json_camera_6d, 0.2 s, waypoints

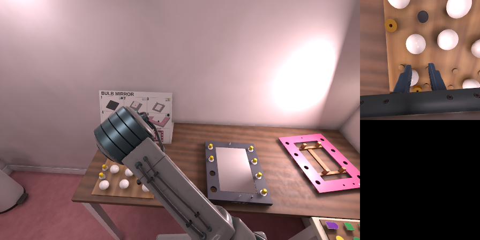R -193 190 842, 0 75 66, -99 7 -8, 31. Base. Camera 782, 0 -75 -67
{"arm": {"position": [-0.193, 0.190, 0.842], "rotation": [0.104, 0.661, -0.743, -0.995, 0.069, -0.077], "gripper": 0.031}, "base": [0.000, 0.000, 0.000]}

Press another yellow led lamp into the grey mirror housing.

{"arm": {"position": [-0.245, 0.193, 0.839], "rotation": [0.105, 0.663, -0.742, -0.995, 0.068, -0.080], "gripper": 0.031}, "base": [0.000, 0.000, 0.000]}
